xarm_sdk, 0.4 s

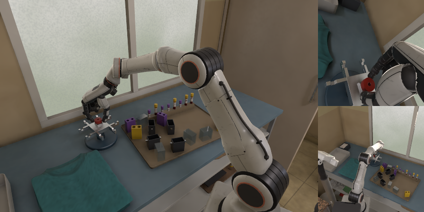R 781 -97 134, 1 -3 -100, 87 49 0, 20, tips 21 38 177, 22 95 178, 9 63 98, -14 58 88, -31 58 80. Base. Camera 121 467 709, 42 -74 -52, -87 -50 1
arm.set_servo_cartesian([781.1, -96.6, 134.3, -179.8, 2.0, 119.1])
arm.set_gripper_position(125)
arm.move_thumb(21.2, 37.6, 176.8)
arm.move_index(21.7, 95.2, 178.4)
arm.move_middle(9.5, 62.6, 98.5)
arm.move_ring(-13.7, 58.0, 88.3)
arm.move_little(-30.8, 57.5, 79.9)
base.move(0.0, 0.0, 0.0)

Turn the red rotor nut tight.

arm.set_servo_cartesian([781.1, -96.8, 134.3, -179.7, 2.1, 119.1])
arm.set_gripper_position(54)
arm.move_thumb(-2.4, 47.4, 176.9)
arm.move_index(44.2, 86.4, 178.6)
arm.move_middle(9.4, 62.6, 97.6)
arm.move_little(-30.6, 57.5, 80.0)
